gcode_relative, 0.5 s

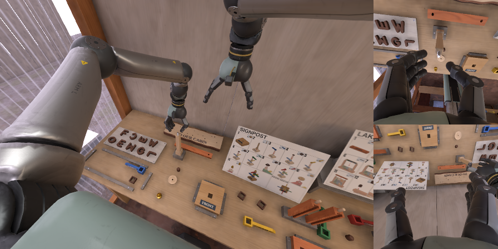R 559 48 533, 0 0 -100, 0 100 0, 126, tips 0 -75 145, 23 74 147, 0 74 147, -23 74 147. L 577 271 274, -14 5 -99, 1 -100 -5, 39, tips 0 31 145, 23 -26 146, 0 -26 146, -23 -26 146. Base. Camera 131 32 834, 64 26 -73, 37 -93 0

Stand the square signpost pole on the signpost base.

T2 G91 G1 X-2.2 Y-6.1 Z-38.7 A0.0 B0.0 C0.0 S40.3
T2 M100 (thumb) 0.0 -2.2 -0.9
T2 M100 (index) 0.0 -2.1 -0.1
T2 M100 (middle) 0.0 -2.1 -0.1
T2 M100 (ring) 0.0 -2.1 -0.1
